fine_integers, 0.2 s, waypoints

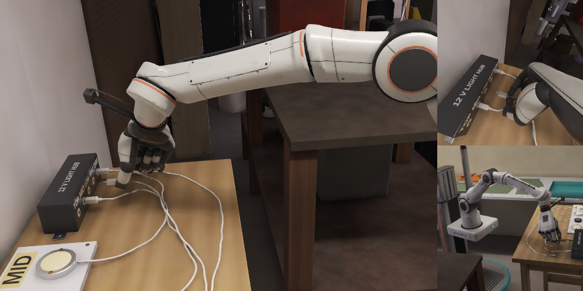R 861 -134 39, 35 22 -91, 23 -96 -15, 0, tips 25 52 155, 26 77 157, 9 64 89, -14 61 80, -31 60 72. Camera 429 604 503, 24 -87 -42, -97 -24 -6
86077,-13378,3869,-28833,-2967,-5560,0,2512,5182,15457,2612,7723,15683,915,6435,8882,-1410,6073,7960,-3123,5962,7207

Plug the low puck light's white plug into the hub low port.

87279,-12973,2636,-28589,-2756,-5722,0,2613,6230,14960,2843,6681,15091,913,6396,8903,-1424,6060,7981,-3054,5933,7213
